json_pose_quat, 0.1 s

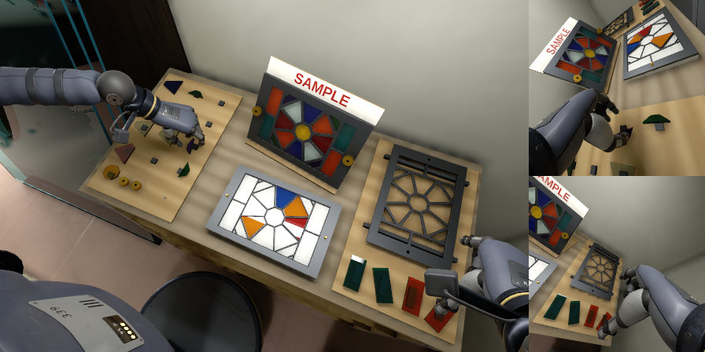R 460 -402 249, 0 0 -100, 100 0 0, 72, tips 15 -12 123, 15 106 124, 6 44 74, -10 40 66, -21 39 60. L 488 205 61, 0 0 -100, -54 84 0, 25, tips 15 -19 124, 15 -75 125, 6 -43 74, -10 -40 66, -21 -39 59. Base. Camera 270 -194 708, 34 25 -91, 54 -84 -3
{"right": {"position": [0.460, -0.402, 0.249], "rotation": [0.000, -0.707, -0.707, 0.000], "gripper": 0.072, "thumb": [0.015, -0.012, 0.123], "index": [0.015, 0.106, 0.124], "middle": [0.006, 0.044, 0.074], "ring": [-0.010, 0.040, 0.066], "little": [-0.021, 0.039, 0.060]}, "left": {"position": [0.488, 0.205, 0.061], "rotation": [0.001, -0.280, 0.960, 0.002], "gripper": 0.025, "thumb": [0.015, -0.019, 0.124], "index": [0.015, -0.075, 0.125], "middle": [0.006, -0.043, 0.074], "ring": [-0.010, -0.040, 0.066], "little": [-0.021, -0.039, 0.059]}, "base": [0.000, 0.000, 0.000]}

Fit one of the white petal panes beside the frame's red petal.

{"right": {"index": [0.016, 0.106, 0.124], "ring": [-0.010, 0.041, 0.066]}, "left": {"position": [0.487, 0.254, 0.059], "rotation": [-0.003, -0.179, 0.984, 0.001], "index": [0.015, -0.074, 0.125], "middle": [0.006, -0.043, 0.075], "little": [-0.021, -0.040, 0.059]}}
